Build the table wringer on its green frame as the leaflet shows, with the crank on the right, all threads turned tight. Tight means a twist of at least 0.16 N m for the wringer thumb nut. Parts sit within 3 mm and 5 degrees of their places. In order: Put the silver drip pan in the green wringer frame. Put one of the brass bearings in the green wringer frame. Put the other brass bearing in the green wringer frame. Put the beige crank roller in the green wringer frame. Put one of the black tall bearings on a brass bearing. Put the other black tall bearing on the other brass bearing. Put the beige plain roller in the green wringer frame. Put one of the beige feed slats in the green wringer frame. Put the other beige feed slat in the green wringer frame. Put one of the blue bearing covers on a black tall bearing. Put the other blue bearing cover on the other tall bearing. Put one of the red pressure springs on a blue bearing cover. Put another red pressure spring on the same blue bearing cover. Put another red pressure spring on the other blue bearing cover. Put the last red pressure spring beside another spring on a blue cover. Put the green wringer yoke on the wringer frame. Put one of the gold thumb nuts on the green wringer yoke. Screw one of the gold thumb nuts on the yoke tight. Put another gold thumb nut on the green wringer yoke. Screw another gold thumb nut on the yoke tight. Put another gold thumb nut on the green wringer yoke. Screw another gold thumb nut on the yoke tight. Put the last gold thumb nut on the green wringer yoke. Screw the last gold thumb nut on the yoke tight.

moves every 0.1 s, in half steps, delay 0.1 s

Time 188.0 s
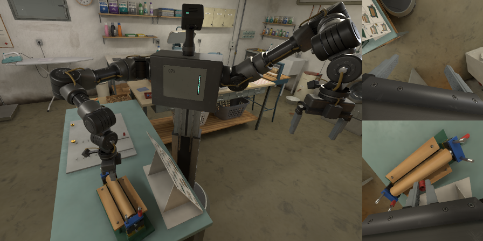C531 R434659380500600500471500596015e389565417 L609581367500600500598500479110e630502426

R594500395498464501500
R591500398498464499500
R585500406498466499500
R569498423498474499500
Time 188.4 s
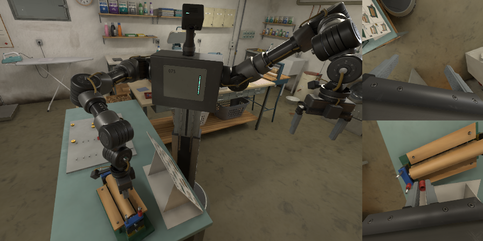C531 R451659362500600501451499587015e414566404 L610581367500600500598500479110e630502426

R549498446498482501500
R523500472498490501500
hold
hold
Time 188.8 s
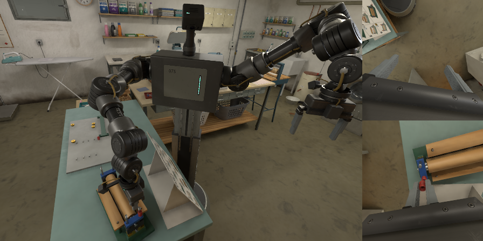C531 R462658350500600500439500579015e432567399 L610581367500600500598500479110e630502426

hold
hold
hold
R484500488
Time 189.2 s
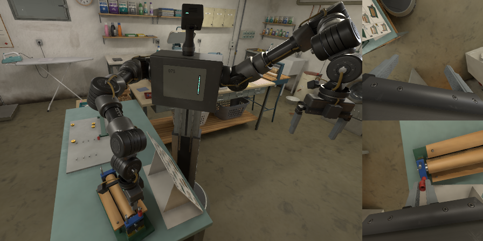C531 R461658350500600500439500579015e432567399 L609581367500600500598500479110e630502426

R466500477
R460506472
R471514479
R484524488
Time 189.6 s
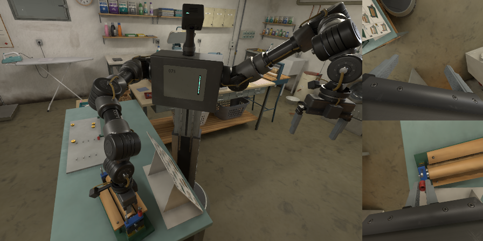C531 R456659346501600500439500579015e433568399 L609581367500600500598500479110e630502426

R494528495
R500528500
R501520502
R500510500
